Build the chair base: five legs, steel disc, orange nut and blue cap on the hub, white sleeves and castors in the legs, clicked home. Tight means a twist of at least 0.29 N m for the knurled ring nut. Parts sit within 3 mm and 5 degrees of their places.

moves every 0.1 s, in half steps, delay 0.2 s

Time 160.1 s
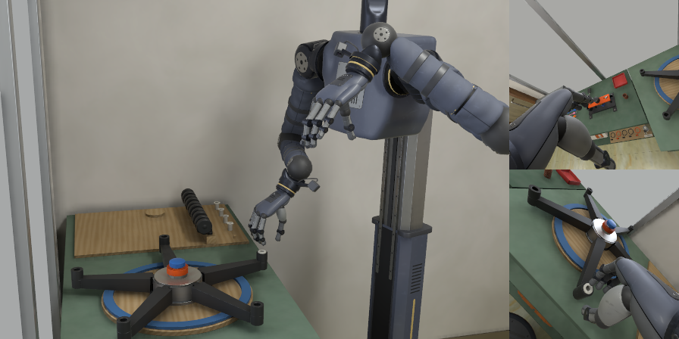C516 R510671683501600500413501450036t515522624i521573626m504573625r487573622l472575609e530622777 L536572574500600500585500552096t515512623i521394624m504394625r487393622l472396602e623565566

hold
hold
hold
R481482501500502498500i500499500m500498500r500499500l500499500
R457464508503504495500t500503500i500497500m500499500
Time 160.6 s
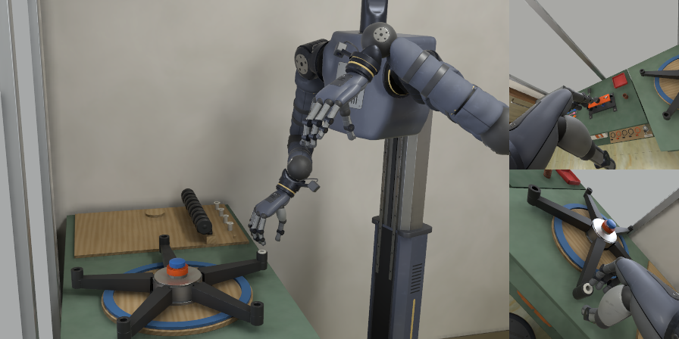C516 R510671683500600500413500450036t515522624i521573626m504573625r487573622l472575609e537623777 L536572574500600500585500552096t515512623i521394624m504394625r487393622l472396602e623566566

R422462515507506489500t500501500i500499500m500499500
R395468525510510484500
R381474538513512481500
R380480550513514481500
R388484566511516482500e434472514
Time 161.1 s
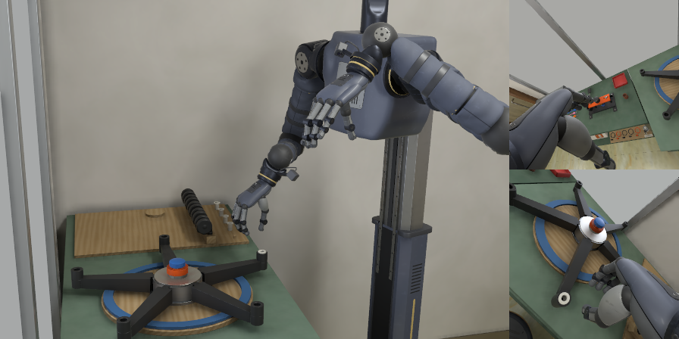C516 R498665685506600504412507454033t515523624i521571626m504572625r487572622l472574609e526622775 L536572574500600500585500552096t515512623i521394624m504394625r487393622l472396602e623565566

R403490582510518484500e447466528
R419496597509520488500e468462543
R435500609508520492500
R457506619507520496500
R476510626506520501500
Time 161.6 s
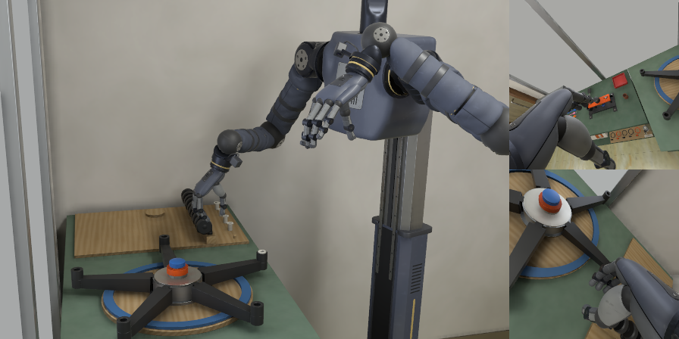C516 R467660705525596513408528471034t515523624i521571626m504572625r487572622l472574609e511615780 L536572574500600500585500552096t515512623i521394624m504394625r487393622l472396602e623566566

R495514627504520509500
R509516626503520513500
R522520625504518517500
R530522623503518521500
R538528619504518526500
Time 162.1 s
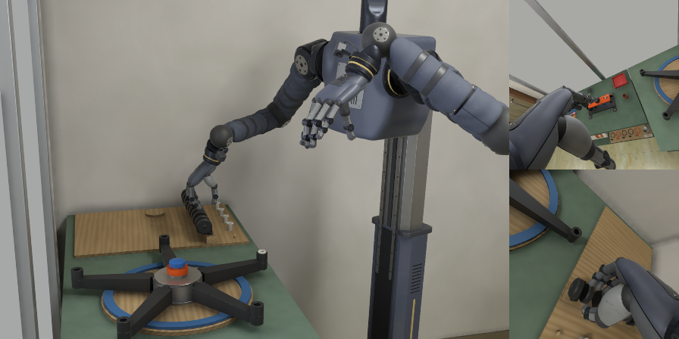C516 R460663739524596512404526490034t515523624i521571626m504572625r487572622l472574609e520600801 L536572574500600500585500552096t515512623i521394624m504394625r487393622l472396602e623566566

R545534617505516528500
R548542609507514529500
R547550599508514527500
R536550569506510518500
R521546538503506511500
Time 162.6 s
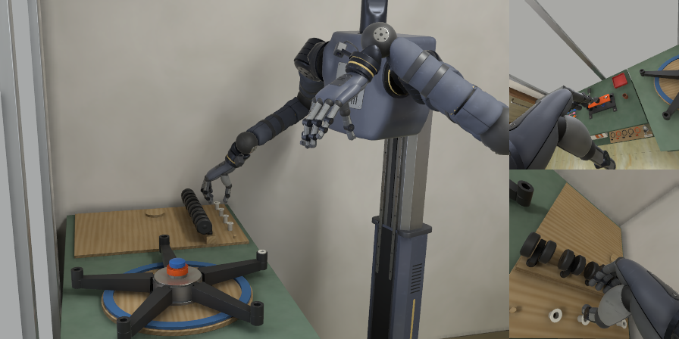C516 R467670768505599512400504504034t515523624i521571626m504572625r487572622l472574609e549591812 L536572574500600500585500552096t515512623i521394624m504394625r487393622l472396602e623566566

R507528514
R501512502
R500502498
R502500499
hold
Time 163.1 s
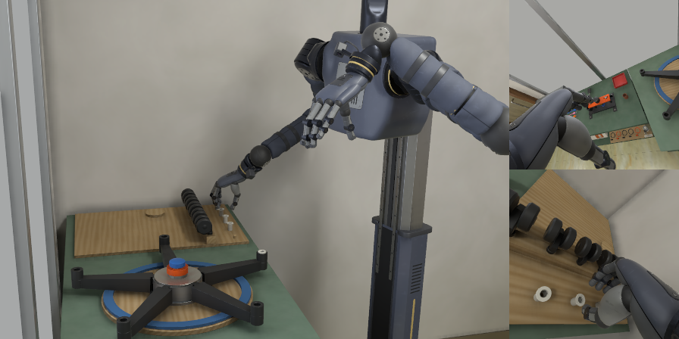C516 R473680782493599515401492511034t515523624i521571626m504572625r487572622l472574609e563595806 L536572574500600500585500552096t515512623i521394624m504394625r487393622l472396602e623566566

hold
R500516500
R500532500
R500540500
R500538500
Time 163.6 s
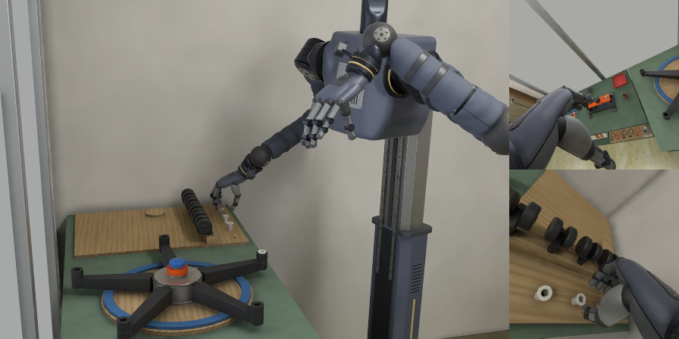C516 R473681782493599515401492511034t515523624i521571626m504572625r487572622l472574609e563596805 L536572574500600500585500552096t515512623i521394624m504394625r487393622l472396602e623566566

R502530500
R502520500
hold
R500504500
hold
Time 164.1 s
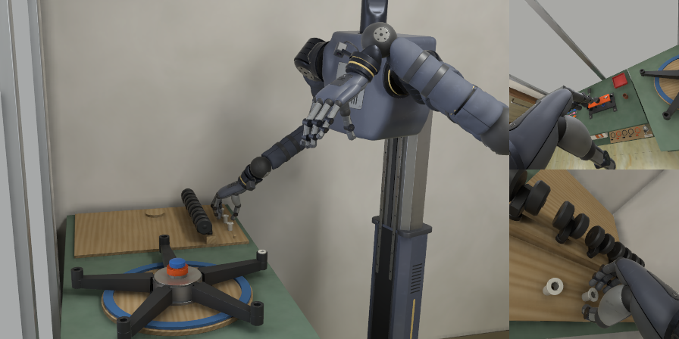C516 R474690782493599515401492511034t515523624i521571626m504572625r487572622l472574609e563602801 L536572574500600500585500552096t515512623i521394624m504394625r487393622l472396602e623566566

R500500500
Rt500503500i500495500m500496500r500496500l501496500
Rt500504500i500494500m500495500r500495500l501495500
Ri500494500m500495500r500495500l500495500
Rt500503501i500494500m500495500r500495500l500495500
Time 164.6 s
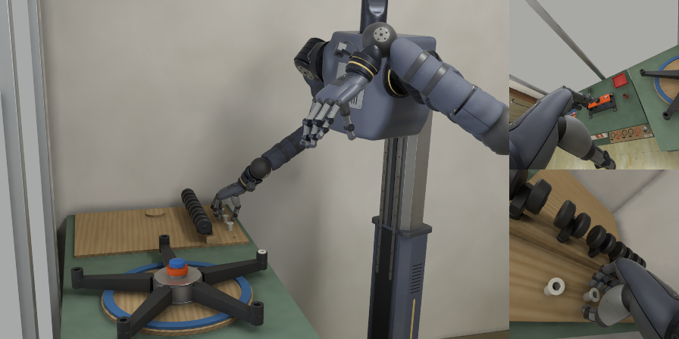C516 R473691782493599515401492511030t515524624i521569626m504570625r487570622l472572609e563602801 L536572574500600500585500552096t515512623i521394624m504394625r487393622l472396602e623566566

Rt500503501i500494500m500495500r500495500l500495500
Rt500504500i500494500m500495500r500495500l500494500
Rt500506500i500494500m499495500r500495500l500494500
Rt500506500i500494500m499495500r500495500l500494500
Rt500505500m500495500r500495500l500494500
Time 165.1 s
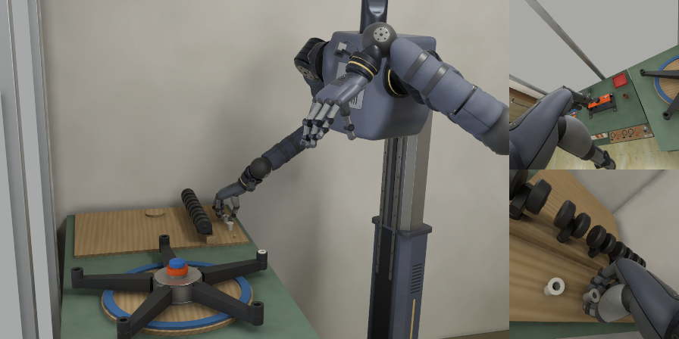C516 R473691782493599515401492511016t515529625i521559626m504562625r487562622l472563610e563602801 L536572574500600500585500552096t515512623i521394624m504394625r487393622l472396602e623566566

Rt500502499m500499499r500493500l500493500
Rt500508498i499494498m500498499r500494500
Rt501513496i499492497m500497498
R502496500t501516495i499490496m501496498
R502476499t501514495m501495497
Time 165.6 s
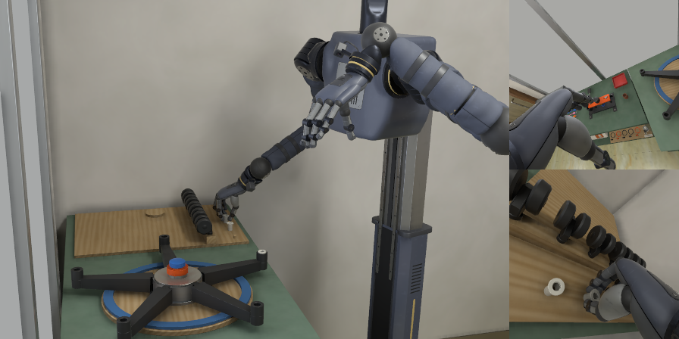C516 R473691782493599515401492511010t515533625i521556626m504559626r487553622l472554610e563602801 L536572574500600500585500552096t515512623i521394624m504394625r487393622l472396602e623566566

R504456491500496500500t501514496i499490497m501494498r500498500l500499500e502470523
R519452457500484500500t501513496m500493498e509468523
R536458423500474500500e515474514
R545468398500466500500e515484506
R544474383500460500500e506494501
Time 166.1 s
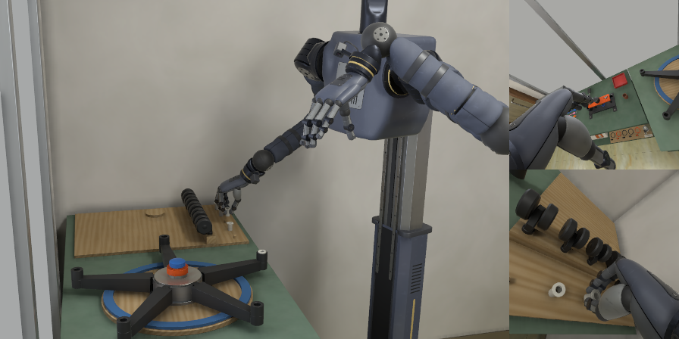C516 R476682775492599514400492503007t515535624i521555626m504559626r487550622l472553610e564597804 L536572574500600500585500552096t515512623i521394624m504394625r487393622l472396602e623566566

R541478378500458500500e494502500
R537480379500458500500e482510499
R533484378498458500500e470518496
R531486378498458500500e458526493
R529486377498458500500
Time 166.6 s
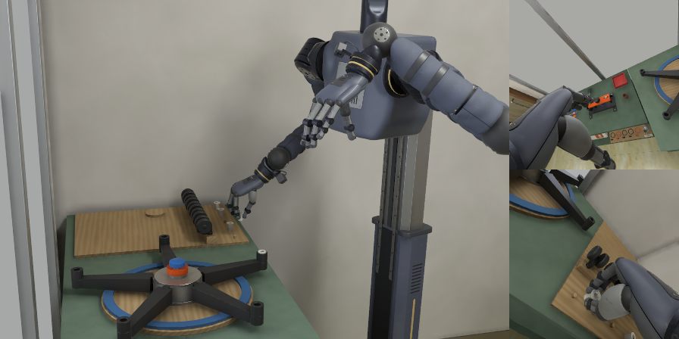C516 R487676747487599512405491470007t515535624i521555626m504558626r487550622l472552610e565596805 L536572574500600500585500552096t515512623i521394624m504394625r487393622l472396602e623565566

R526486374499458498500
R522486374500456498500
R518488374500456500500
R516490374498458500500
R514492373499458498500
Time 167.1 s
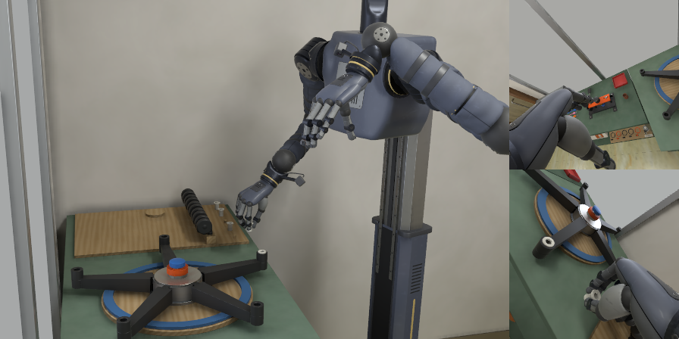C516 R496672710484599505427492432007t515535624i521555626m504558626r487550622l472552610e551607799 L536572574500600500585500552096t515512623i521394624m504394625r487393622l472396602e623565566

R512492373499456498500
R510492372499456498500
R508492370498458500500
R506492370498458500500
R504494371499458498500
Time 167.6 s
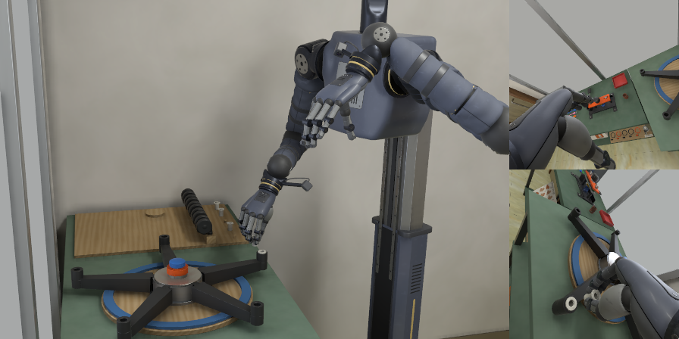C516 R500669675484599499460492409007t515535624i521555626m504558626r487550622l472552610e533621780 L536572574500600500585500552096t515512623i521394624m504394625r487393622l472396602e623565566

R502496370499458498500
R498496370499458498500
R496498369499458498500
R496500369499458498500
R496502371498458500500
